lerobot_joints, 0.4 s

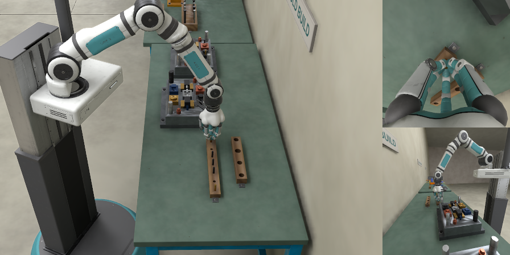R joints -32 54 95 0 30 21, 529 292 906, 0 0 -100, 98 18 0, 1, tips 0 -9 147, 9 -2 147, 5 7 149, -5 7 147, -9 -3 147. Torso joints 846. Base. Camera 1019 -1078 2164, -30 71 -64, 92 40 1
{"j1.pos": -31.7, "j2.pos": 54.3, "j3.pos": 95.1, "j4.pos": 0.4, "j5.pos": 30.3, "j6.pos": 21.1, "grip.pos": 1, "thumb_x.pos": 0.0, "thumb_y.pos": -8.8, "thumb_z.pos": 147.0, "index_x.pos": 8.6, "index_y.pos": -1.8, "index_z.pos": 147.1, "middle_x.pos": 4.7, "middle_y.pos": 7.1, "middle_z.pos": 149.3, "ring_x.pos": -5.3, "ring_y.pos": 6.9, "ring_z.pos": 147.1, "little_x.pos": -8.6, "little_y.pos": -2.6, "little_z.pos": 147.1, "t1.pos": 846.2, "forward.pos": 0.0, "left.pos": 0.0, "turn_left.pos": 0.0}

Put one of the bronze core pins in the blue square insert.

{"j1.pos": -32.4, "j2.pos": 47.0, "j3.pos": 98.4, "j4.pos": 0.4, "j5.pos": 34.4, "j6.pos": 21.8, "grip.pos": 16, "thumb_x.pos": 0.0, "thumb_y.pos": 13.6, "thumb_z.pos": 131.3, "index_x.pos": -20.4, "index_y.pos": 6.1, "index_z.pos": 123.2, "middle_x.pos": -16.0, "middle_y.pos": -21.4, "middle_z.pos": 123.3, "ring_x.pos": 13.3, "ring_y.pos": -18.2, "ring_z.pos": 123.4, "little_x.pos": 20.9, "little_y.pos": 6.5, "little_z.pos": 122.0, "t1.pos": 846.4, "forward.pos": 0.0, "left.pos": 0.0, "turn_left.pos": 0.0}
